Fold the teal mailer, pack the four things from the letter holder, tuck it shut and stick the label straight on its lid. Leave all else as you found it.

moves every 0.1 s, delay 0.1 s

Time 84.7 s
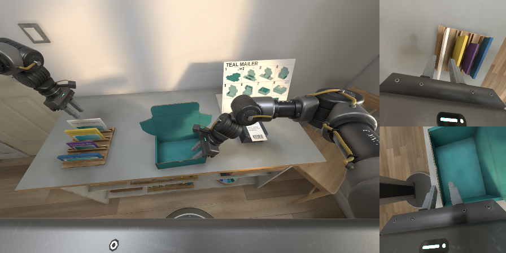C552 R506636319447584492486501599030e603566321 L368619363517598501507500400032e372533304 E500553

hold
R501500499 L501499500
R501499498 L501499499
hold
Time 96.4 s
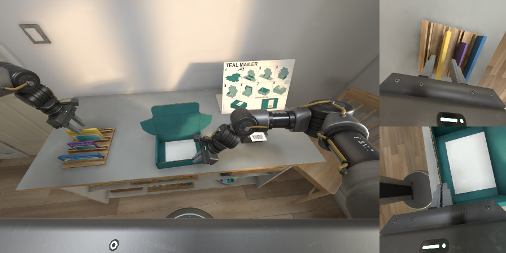C552 R506648316446584493486499599003e604574318 L370631349517599501509500400037e360539291 E500553

L501507500
hold
hold
hold
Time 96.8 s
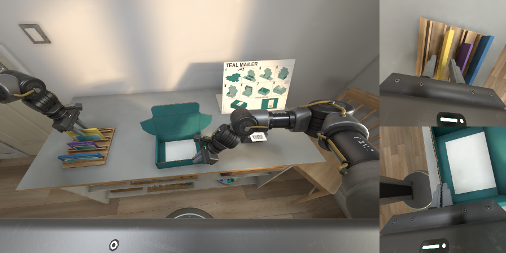C552 R506648316446584493486499599003e604574318 L370637349518598502509500400032e360542292 E500553

L500500501500500500468
hold
hold
hold
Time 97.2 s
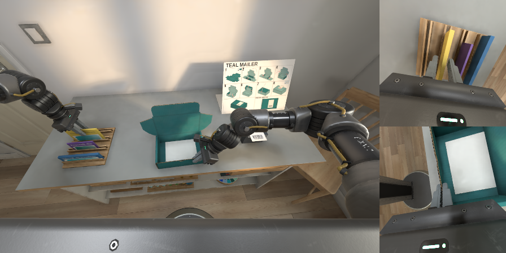C552 R506648316446584493486499599003e604574318 L370637349518598502509500400018e360542292 E500553

hold
hold
L500490500
L500472500
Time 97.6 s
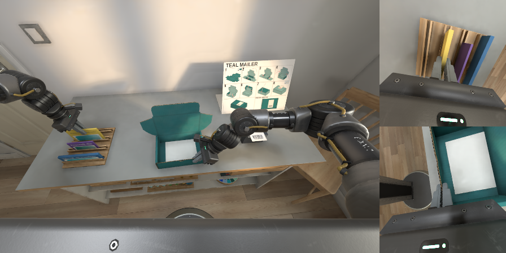C552 R506648316446584493486499599003e604574318 L370637349518598502509500400009e360542292 E500553

L507458501
L520455502e500475496
L532459502
L541463502500500500500
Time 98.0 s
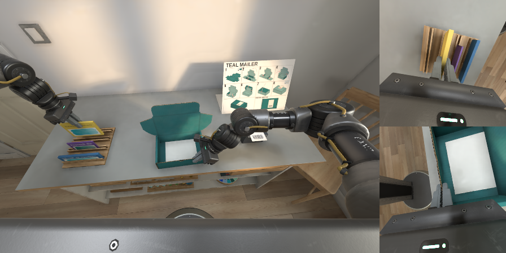C552 R506647317446584493486499599003e604574318 L375621349518598502509501400008e359535290 E500553

L547472497501500500500
L551483488503500500500
L551494480504499500500
L552500476505499500500e496500494
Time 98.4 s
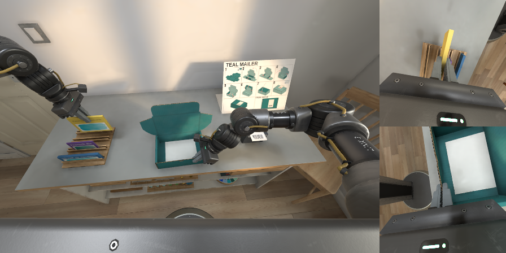C552 R506647316446584493486499599003e604574318 L393612347517598505510503401008e360529289 E500553

L552503474505499500500e500498499
L554504474506499500500
L554504474506498500500
L554504477505498500500
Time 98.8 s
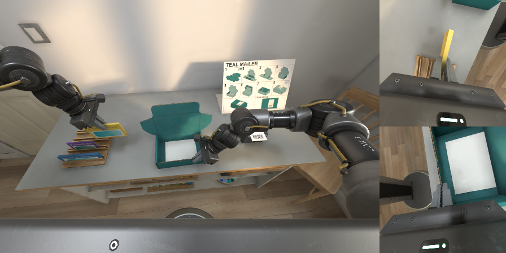C552 R506647316446584493486499599003e604574318 L411612338516598512511510401008e359529288 E500553

L555503482505499500500
L556503488506500500500
L557502495507500500500e543492542
L558502501507500501500e553490546
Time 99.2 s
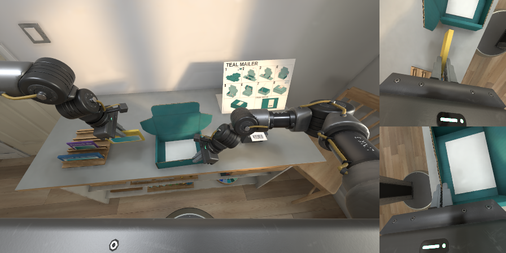C552 R506647316446584493486499599003e604574318 L433614331515597520513519403008e368528299 E500553

L559502507507500501500e562492546
L560502510507500501500e567495542
L559502511508500501500e571494536
L559502511508500501500
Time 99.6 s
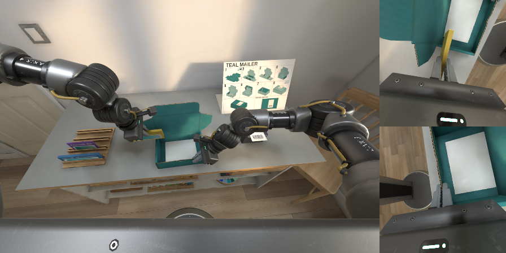C552 R506648316446584493486499599003e604574318 L459615333513594531513529405008e391526317 E500553

L558502511508500501500
L559502511508500501500
L550510509508500501500
L537523507507500500500
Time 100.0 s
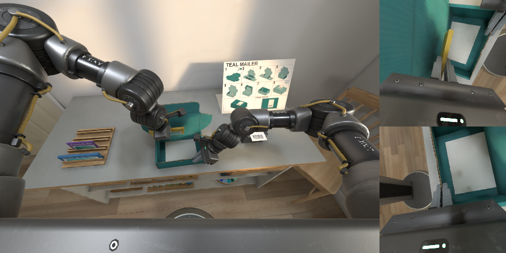C552 R506647316446584493486499599003e604574318 L482616337511591541512539409008e420524327 E500553

L521537506505500500500e532532507
R500503500 L510547505505500500500e520540505
L504544504e511539504
L501534503e502531502
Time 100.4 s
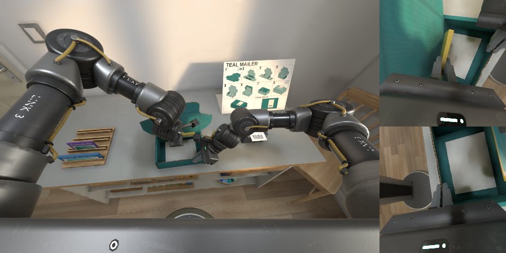C552 R506647316446584493486499599003e604574318 L490631339511587547512546412008e436536330 E500553

L499519503
L498509501
L499502500501500500500
hold
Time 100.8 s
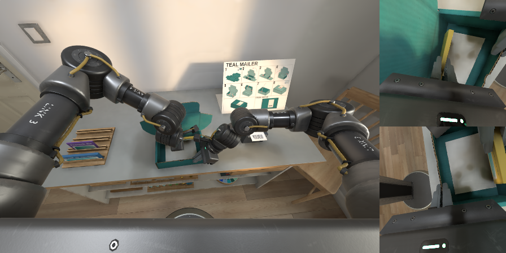C552 R506647316446584493486499599003e604574318 L491638340511587548512547412008e436544330 E500553

hold
L500504500494500500540
L500509498488500499540
L501517491485500498540
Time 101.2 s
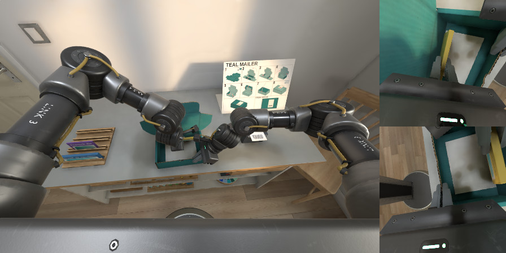C552 R506647317446584493486499599003e603574319 L490638340511588546512545412011e436545330 E500553

L502525483484500497537
L503531480483500497500
L502532481482500497500e489523497
L501525485486501498500e492516498
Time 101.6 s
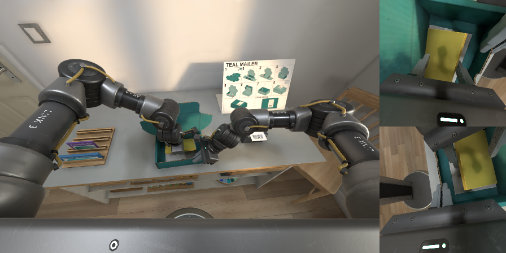C552 R506647316446584493486499599003e604574318 L491647335514595526514525404063e429552330 E500553

L501511488491501499500e496507499
L502483492
L500459496
L493449499
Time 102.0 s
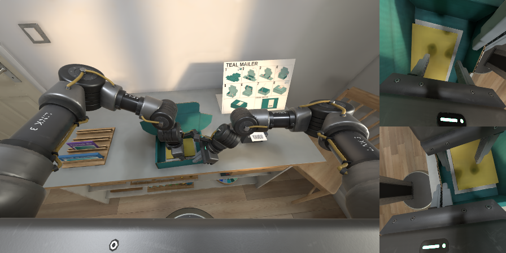C552 R506648316446584493486499599003e604574318 L492649329516598513513511401063e427555329 E500553

L482456499
L465471497499500500500e464473494
L450484495498500500500
L442492494497501500500
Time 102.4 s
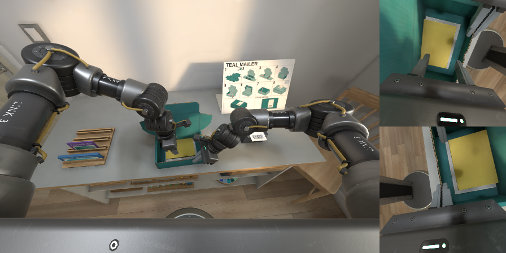C552 R506648317446584493486499599003e603574319 L485635329516598513513511401063e419542329 E500553

L440494493
L440494493498501500500
L440494494498501500500e437494468
L441494494e443493465
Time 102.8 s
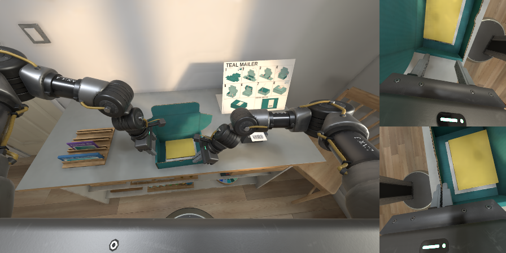C552 R506648316446584493486499599003e604574318 L459631325517598509512508401063e395539320 E500553

L441495495498500500500e445493461
L441495498498500500500
L441497501498501500500
L441497504498501500500
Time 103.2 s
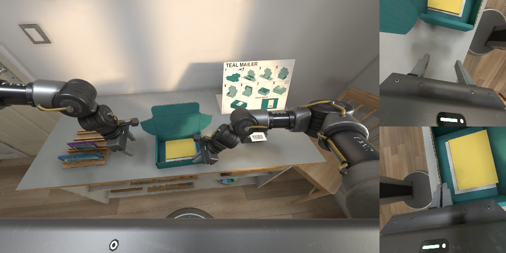C552 R506648316446584493486499599003e604574318 L435629324517598507511505401063e373537305 E500553

L442498507
L441499510498500500500
L441500512
L442500513e484499473
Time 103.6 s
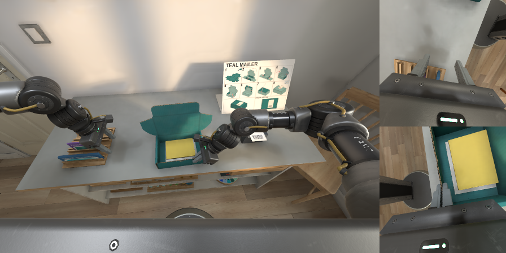C552 R506648317446584493486499599003e604574318 L412629327518598504510503401063e358538288 E500553

L442500513499501501500e488498479
L441500513e492499484
L441501513e494499488
L442501513499500500500e497499493
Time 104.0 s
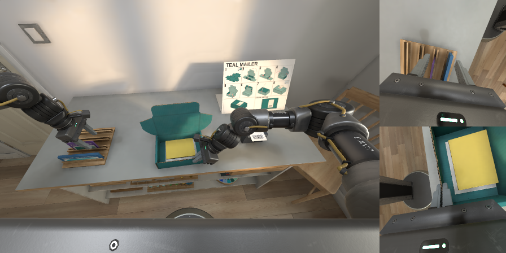C552 R506648317446584493486499599003e604574318 L392628331518598503509501400063e352538279 E500553

L445500512
L464500508
L485499504
hold
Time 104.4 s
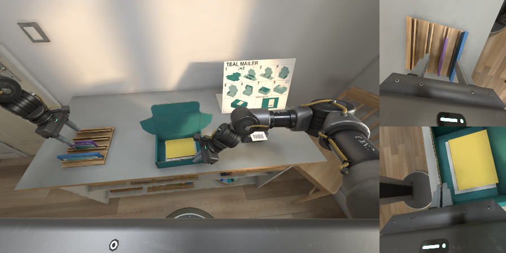C552 R506647316446584493486499599003e604573318 L371628335518598502509501400063e352537276 E500553

hold
hold
hold
hold
L501500501
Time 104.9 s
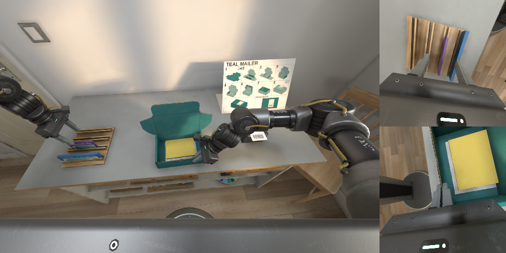C552 R506647316446584493486499599003e604573319 L371628335518598502509501400063e352537277 E500553

hold
hold
hold
L501518499499500501470
L502534498499499501500
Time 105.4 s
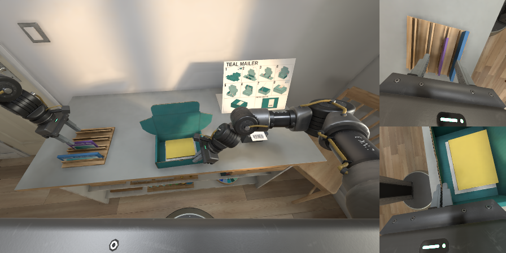C552 R506647316446584493486499599003e604573319 L371628335518598502509501400063e352537277 E500553

L502540498
L501532499
L500519499
hold
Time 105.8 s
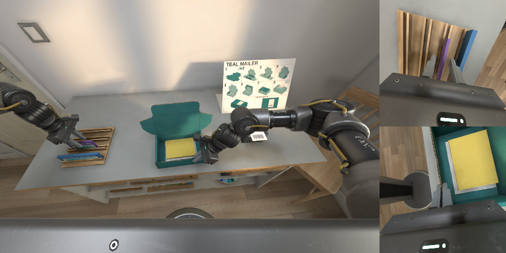C552 R506647316446584493486499599003e604573318 L372641335517599501510499400033e353542280 E500553

hold
hold
hold
L500500500500500500468
hold
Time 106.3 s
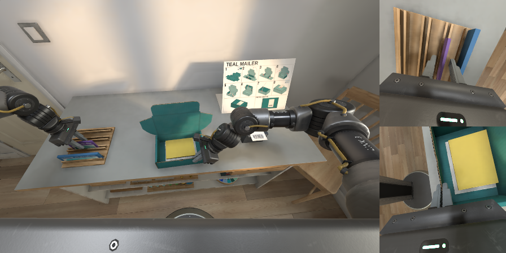C552 R506647316446584493486499599003e604573319 L371643335517599502510500401033e353543280 E500553

hold
hold
hold
hold
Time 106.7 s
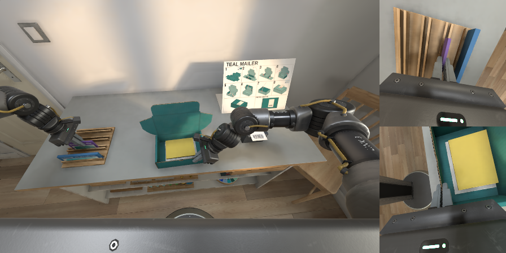C552 R506647316446584493486499599003e604573319 L371643334517599502510500401005e353543280 E500553

L500497501
L500481501
L503464501
L515456502
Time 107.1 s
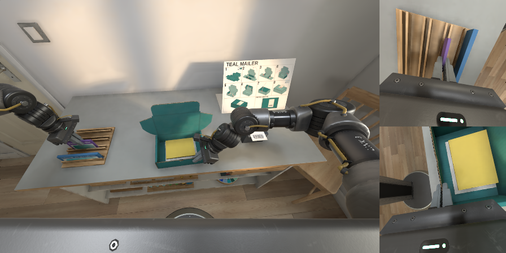C552 R506647316446584493486499599003e604573318 L371638334517599502510500401005e353542279 E500553

L529460502e502481502
L542467503e505484508
L550474502500500500500e507486511
L555484498503499500500e506493509
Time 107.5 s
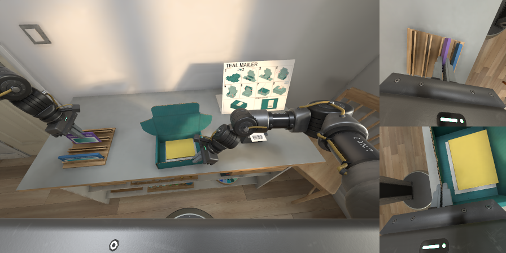C552 R506648317446584493486499599003e604574318 L383625336517599502510500401005e353537279 E500553

L557491494505499500500e506495509
L559496490506499500500
L560499489506499500500
L560500490506499500500
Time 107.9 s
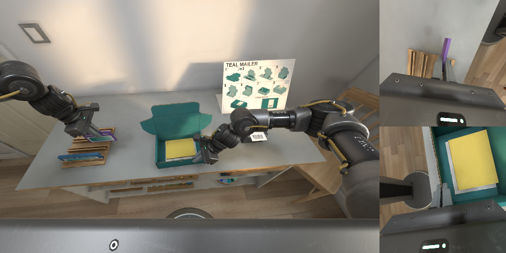C552 R506647317446584493486499599003e604574319 L406620333515598509512507401005e356534283 E500553

L559500491506499500500
L559500493507499500500e530494537
L559500497507499500500
L559500502507500500500
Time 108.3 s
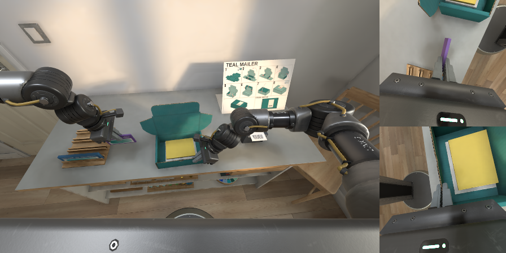C552 R506647317446584493486499599003e604574318 L429621330514597518513516402005e364533295 E500553

L560501506507500501500
L560501508508500501500e563494546
L561501510508500501500
L559501511508500501500
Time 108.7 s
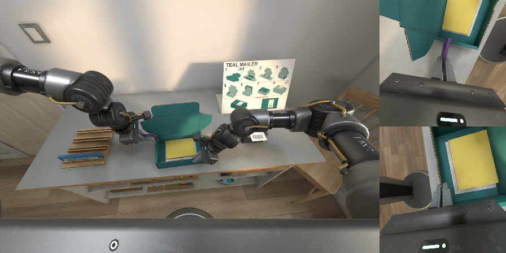C552 R506647316446584493486499599003e604574318 L450621332513595527513525404005e385531314 E500553

L559502511508500501500
L559501511508500501500
L558503511508500501500e573500517
L549511510507500501500e562507511
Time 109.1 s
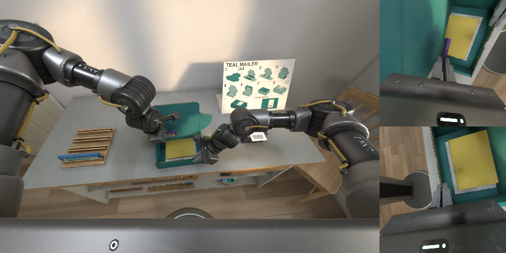C552 R506647316446584493486499599003e604574318 L477622337511592538513536408005e414530327 E500553

L537522508507500500500e548519507
L522536507506500500500e531534505
L510545506505500500500e518540504
L503540505503500500500
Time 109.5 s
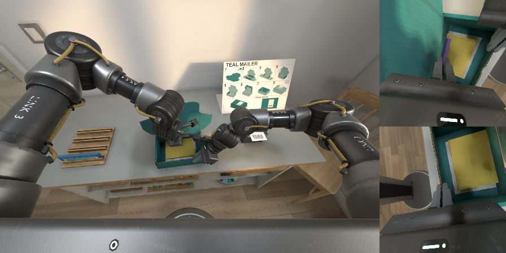C552 R506647317446584493486499599003e603574319 L490632340510588546512544411005e434537330 E500553

L499528503
L498513501
L498505501
hold
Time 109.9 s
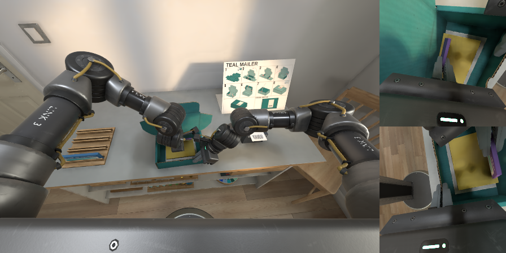C552 R506647316446584493486499599003e604574318 L491641341511587548513546412005e436548330 E500553

hold
L500500500
hold
hold
L500500499
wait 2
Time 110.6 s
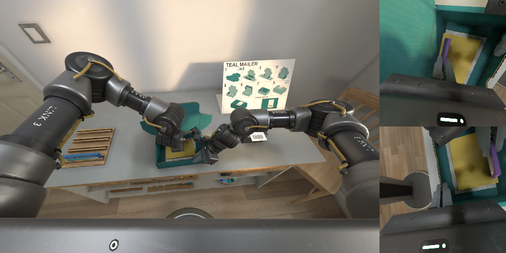C552 R506647316446584493486499599003e604574318 L490642341511587547512546412005e436548330 E500553

hold
L499502503495500500540
L499504504489500499540
L500511498485500498540
L502518489484500497540
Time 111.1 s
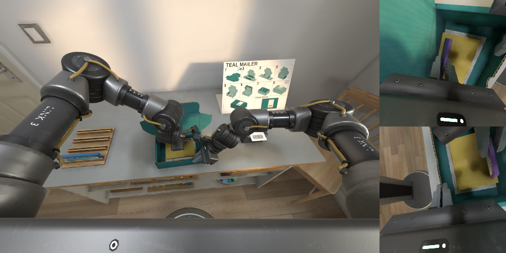C552 R506648317446584493486499599003e603574319 L490642341511590542513540409019e433548330 E500553

L503524484483500497528
L502525485482500498500
L501518487486500498500
L502506489491500498500
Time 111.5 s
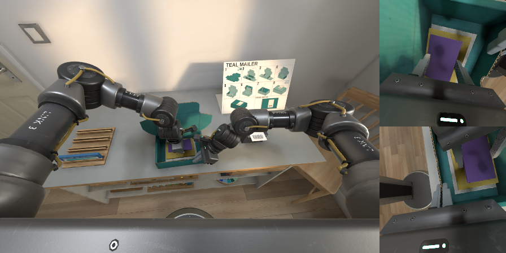C552 R506647317446584493486499599003e604574318 L491651336514597520514518403062e428554329 E500553

L501481493e497485501
L499459497e497466502
L491452499
L480460496499501500500
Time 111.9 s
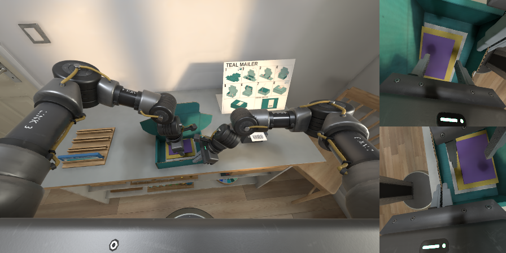C552 R506648316446584493486499599003e604574318 L491645333516598512514510402062e426550330 E500553

L464476494
L451487492498501500500
L443494490
L442495489498501500500e441494479
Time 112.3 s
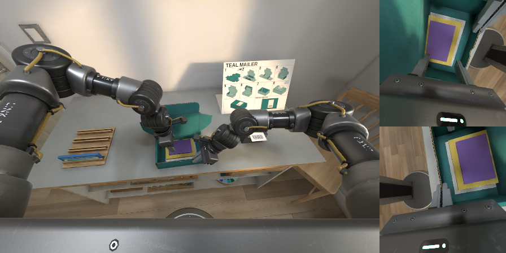C552 R506648316446584493486499599003e603574318 L479634331516598511513509401062e412542327 E500553

L443496489498501500500e445492476
L443496489497501500500
L443495490
L443497490498500500500
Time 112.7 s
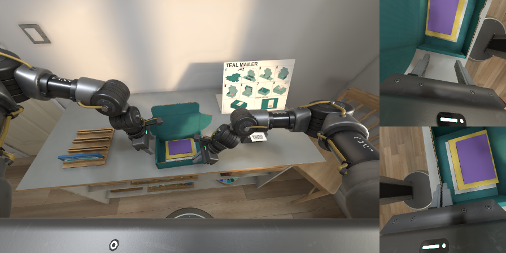C552 R506648316446584493486499599003e604574318 L459632327516598509512507401062e389539317 E500553

L443497491498500500500
L443499493498501500500
L442500495498501500500
L441501496e464500455
